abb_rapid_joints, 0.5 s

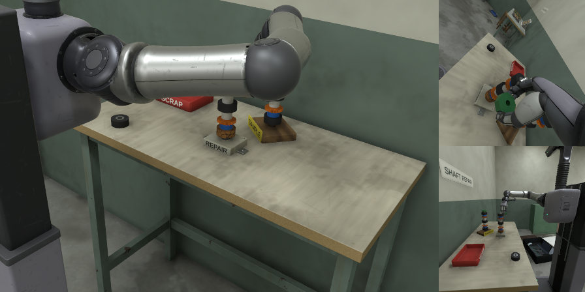R joints 143 77 41 113 -53 -61 -46, 422 -203 991, 0 0 -100, 34 94 0, 33, tips 12 14 104, 20 60 106, 5 60 105, -9 35 47. Torso joints 742. Base. Camera -429 -761 1396, 70 52 -48, 61 -79 4
MoveAbsJ [142.9,76.6,41.0,113.3,-53.5,-60.5,-45.8], vmax, fine, tool0;
g_MoveTo 33.5;
Set_thumb [12.5,13.9,104.5];
Set_index [19.9,60.1,105.8];
Set_middle [5.2,59.9,105.3];
Set_ring [-8.6,35.3,47.1];
Set_torso [742.2];
Set_base [0.0,0.0,0.0];

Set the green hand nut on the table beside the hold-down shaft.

MoveAbsJ [134.4,86.4,29.3,115.4,-67.3,-45.6,-47.7], vmax, fine, tool0;
g_MoveTo 18.8;
Set_thumb [13.4,26.0,102.6];
Set_index [18.9,52.8,104.4];
Set_middle [5.0,52.7,103.3];
Set_ring [-8.6,34.9,47.8];
Set_base [-0.1,0.2,0.0];
